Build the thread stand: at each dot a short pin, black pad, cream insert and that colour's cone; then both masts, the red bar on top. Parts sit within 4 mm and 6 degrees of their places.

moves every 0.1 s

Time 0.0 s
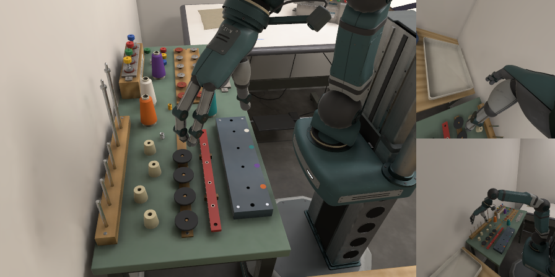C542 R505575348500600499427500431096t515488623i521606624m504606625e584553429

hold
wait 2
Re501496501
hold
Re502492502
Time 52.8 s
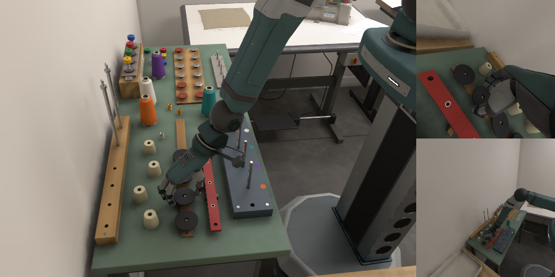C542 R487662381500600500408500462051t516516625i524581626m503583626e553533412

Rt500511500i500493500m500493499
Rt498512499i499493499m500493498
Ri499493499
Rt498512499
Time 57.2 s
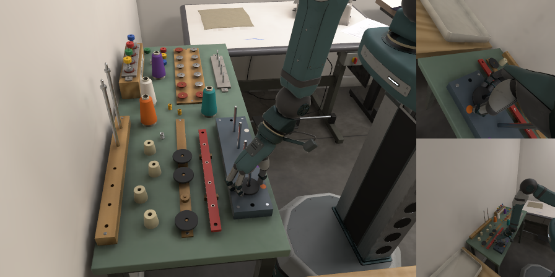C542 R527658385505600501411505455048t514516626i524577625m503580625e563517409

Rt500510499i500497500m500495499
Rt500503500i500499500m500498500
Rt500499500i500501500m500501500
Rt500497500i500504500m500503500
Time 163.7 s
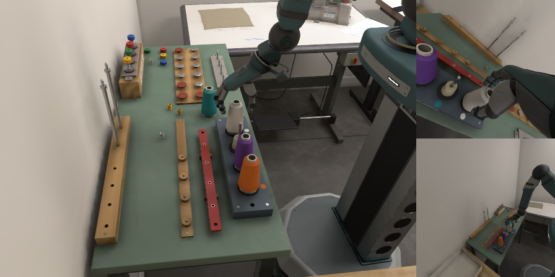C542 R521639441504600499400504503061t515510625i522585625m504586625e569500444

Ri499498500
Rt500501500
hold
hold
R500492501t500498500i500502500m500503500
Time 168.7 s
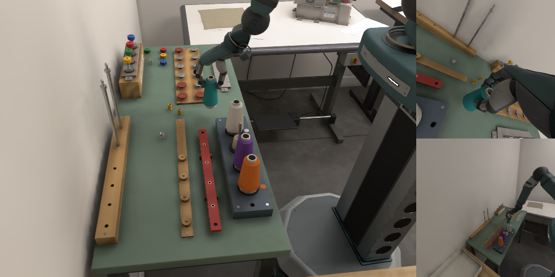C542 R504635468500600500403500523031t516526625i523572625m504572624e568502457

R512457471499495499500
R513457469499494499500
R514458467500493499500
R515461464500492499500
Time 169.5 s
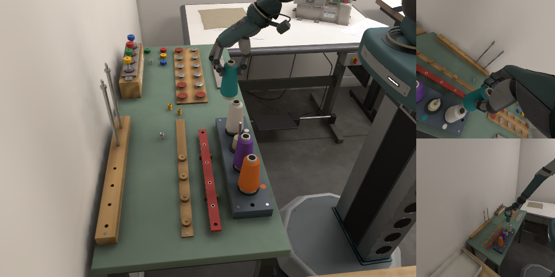C542 R517608438501600499400501500031t516526625i523572625m504572624e596483443

R518506453499488500500
R515513461499490499500
R509517475499494499500
R504517488
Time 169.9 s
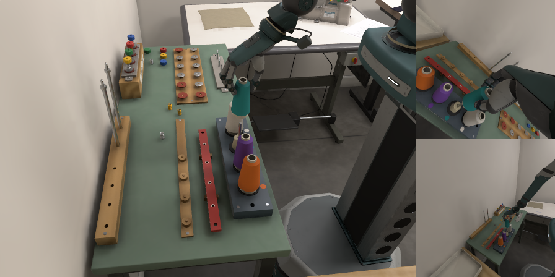C542 R523612424502600500401502486031t516526625i523572625m504572624e595484439

R501511496
hold
hold
hold
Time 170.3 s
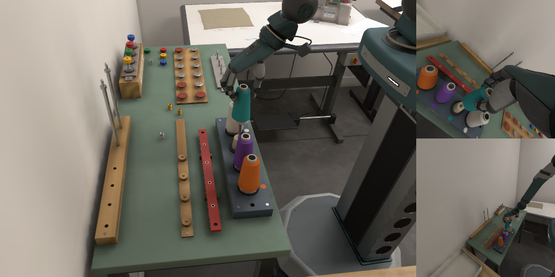C542 R523615423502600499401502486031t516526625i523572625m504572624e593485438

R500503500499501500500
R500507500499502500500
R500509500
R500511500
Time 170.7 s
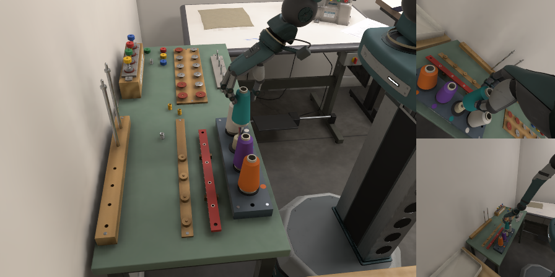C542 R523617423502600498401502488031t516526625i523572625m504572624e590486437

R500517500
R500523500
R500528500
R500530500
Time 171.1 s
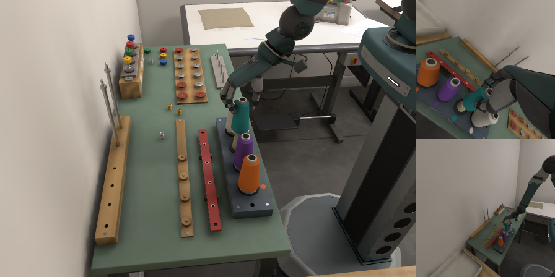C542 R523626423502600498401502488031t516526625i523572625m504572624e581491436

R500530500
R500528500
R500522500
R500515500
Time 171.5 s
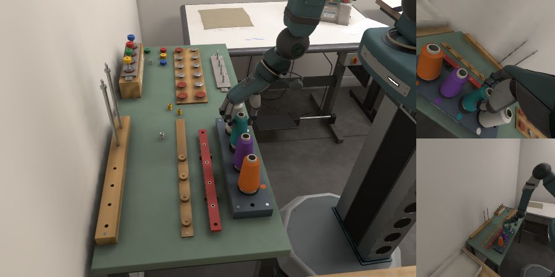C542 R523637423502600498401502488031t516526625i523572625m504572624e571499434

R501507500
hold
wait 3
R500500500t500505499i500497499m500498499
Rt500501500i500499500m500499500
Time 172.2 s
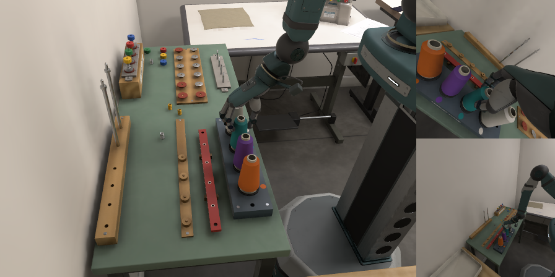C542 R523639423502600498401502488032t516526625i523572625m504573624e569500434

Rt500498500i500502500m500502500
Rt500496500i500505500m500504500
Rt500486499i500511500m500511500
Rt500485499i499512500m500514501
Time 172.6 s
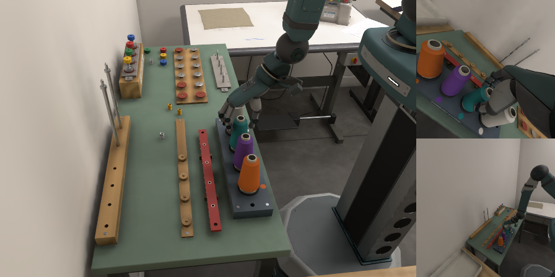C542 R523639423502600498401502488049t516517625i523581625m504580624e569500434

Rt500490499i499506500m500508501
Ri499500500m501500501
hold
hold
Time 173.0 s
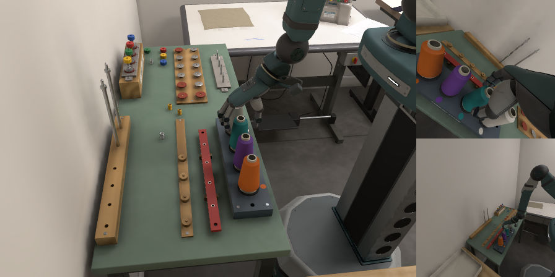C542 R523639423502600498401502488058t516510624i522583625m504583625e569500434

Rm500499500
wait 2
R500498500
R500492500e500492500
R500483500e500483500
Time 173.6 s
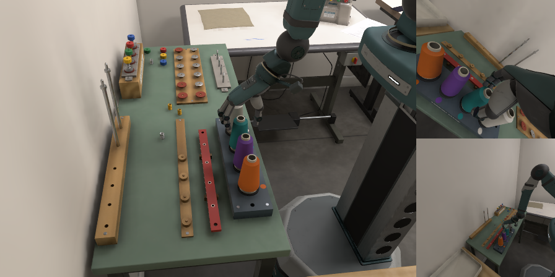C542 R523637422502600498401502488058t515510624i522583625m504583625e570499434

R500475500e502476501
R500473501e504474501
R500475500e503476501
R500478500e500478500
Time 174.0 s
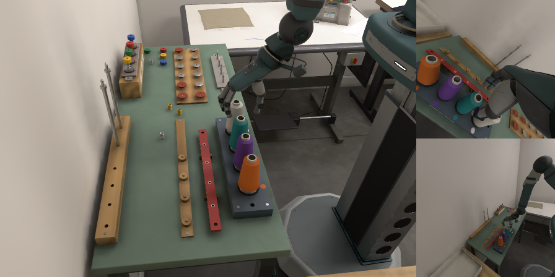C542 R523626423502600498401502488058t515510624i522583625m504583625e571489434

R500479500e499479500
R500480500e498479500
R500485500e494483499
R500493500e495491499
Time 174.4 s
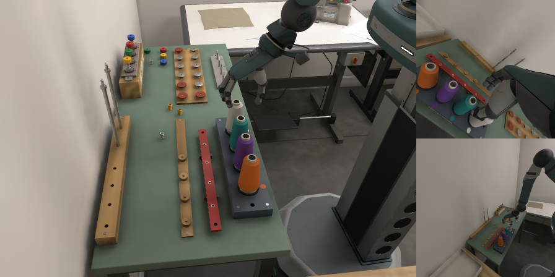C542 R523619423502600498401502488058t515510624i522583625m504583625e570481434

hold
R500500500
hold
hold
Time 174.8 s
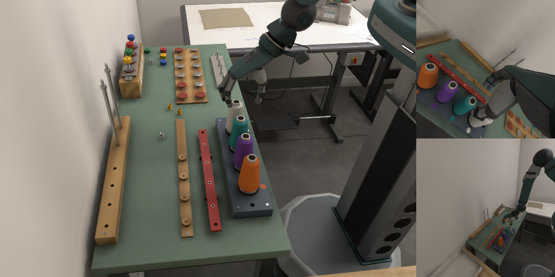C542 R523619423502600498401502488058t515510624i522583625m504583625e569480434

R496500502498503501500t500507500i499494500m500494500
R490500503496506502500t500513500i499488500m500488500
R483499506494509503500i500488500m500488500
R478499508492512505500t500510500i500488500m500488500
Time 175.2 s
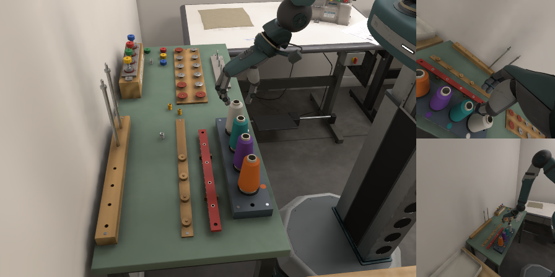C542 R518619424498600492400498497034t516522624i521571625m504571625e568481435

R475499510491514507500t499500500i500499500m499500500
R472500511490514507500t500504499i500497499m500499499
R471500511490514507500t500503500i500497500m500497500
R471500511489514508500
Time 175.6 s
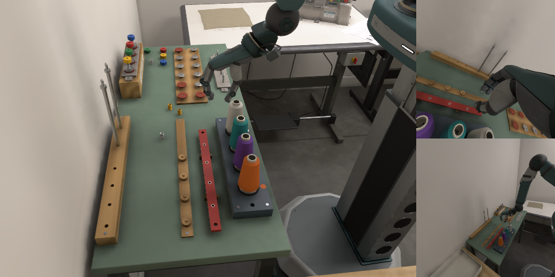C542 R506619427486597479402490519026t515526624i521567625m504568625e564485438

R472500511489514508500t500500501i500501501m500500501
R472500511488513508500t500504500i500498500m500499500
R471500511488513508500t499500500i500499500
R471500511488512509500t500504499i500496499m500497499
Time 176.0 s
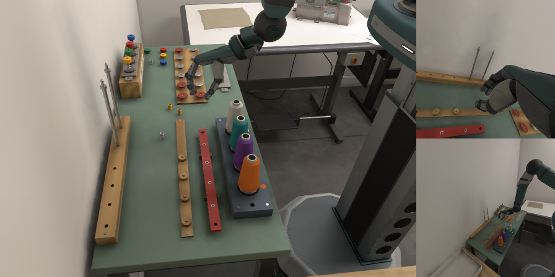C542 R494619431470590467409484539023t515528624i521565625m504566625e559491440

R470500512488512509500t499500500i500501500m500499500
R470501512487512509500t500500501i500501500
R470501512487511509500t500499500
R470501512487511509500
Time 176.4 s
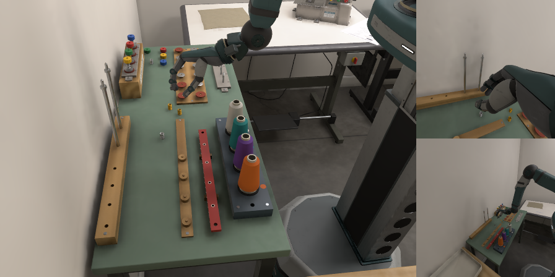C542 R480619435454578458419482556023t515528625i521566625m504565625e553499443

R470501512486510509500
R470501511486509510500
R469501511486509510500
R469501512486508510500
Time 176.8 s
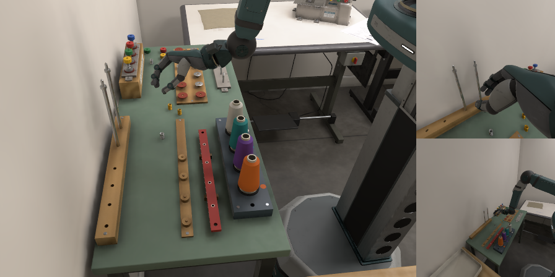C542 R467618439438561451430485570023t515528624i521566625m504565625e549508445

R469501512486508510500
R469502512485507510500
R468502511485507510500
R468502511485506510500
